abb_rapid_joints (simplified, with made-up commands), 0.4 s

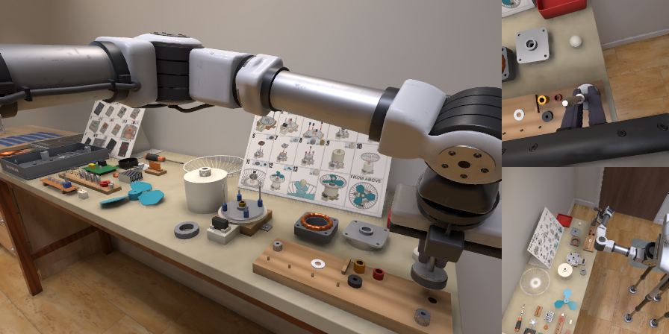R joints -5 94 100 100 118 83 -99, 722 -356 893, 50 0 -87, 0 -100 0, 9. Torso joints 653. Base. Camera 314 -320 1140, 79 52 -32, 54 -84 -3
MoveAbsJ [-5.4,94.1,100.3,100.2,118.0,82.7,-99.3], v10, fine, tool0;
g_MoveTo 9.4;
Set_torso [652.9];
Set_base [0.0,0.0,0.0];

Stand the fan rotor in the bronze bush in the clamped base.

MoveAbsJ [-19.6,97.1,98.2,110.5,116.5,81.3,-95.3], v300, fine, tool0;
g_MoveTo 0.0;
Set_base [0.1,-0.1,0.0];
